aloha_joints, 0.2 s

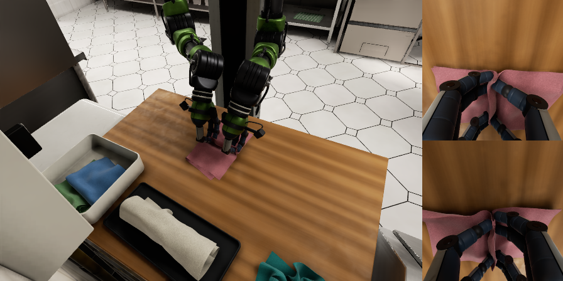R joints -48 22 79 -25 -71 -128, 491 187 16, -4 11 -99, -100 0 4, 0, tips 0 -8 141, 12 10 144, -12 9 144. L joints 13 -2 109 16 -73 162, 498 276 16, -4 -7 -100, 99 -12 -3, 0, tips 0 7 141, 12 -7 143, -12 -10 145. Torso joints 686. Base. Camera 961 508 600, -57 -39 -72, -49 87 -7
[0.219, -0.026, 1.909, 0.277, -1.273, 2.829, 0.00, 0.000, 0.007, 0.141, 0.012, -0.007, 0.143, -0.012, -0.010, 0.145, -0.834, 0.378, 1.382, -0.437, -1.248, -2.234, 0.00, 0.000, -0.008, 0.141, 0.012, 0.010, 0.144, -0.012, 0.009, 0.144, 0.686, 0.000, 0.000, 0.000]

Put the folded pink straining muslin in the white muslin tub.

[0.221, -0.024, 1.917, 0.277, -1.285, 2.831, 0.00, 0.000, -0.009, 0.132, 0.012, 0.005, 0.137, -0.012, 0.006, 0.137, -0.833, 0.377, 1.395, -0.435, -1.262, -2.241, 0.00, 0.000, 0.009, 0.132, 0.012, -0.006, 0.137, -0.012, -0.005, 0.138, 0.686, 0.000, 0.000, 0.000]
